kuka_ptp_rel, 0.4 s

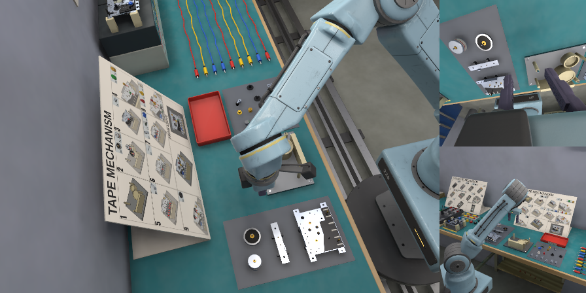R joints -137 -43 -112 101 -67 80 16, 553 -2 124, 0 0 -100, 0 -100 0, 49. Torso joints 380. Camera 622 276 791, 0 -52 -85, -97 19 -12

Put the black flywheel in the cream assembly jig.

PTP_REL {A1 -12.64, A2 -6.59, A3 -5.15, A4 -5.19, A5 -4.22, A6 -1.93, A7 8.83}
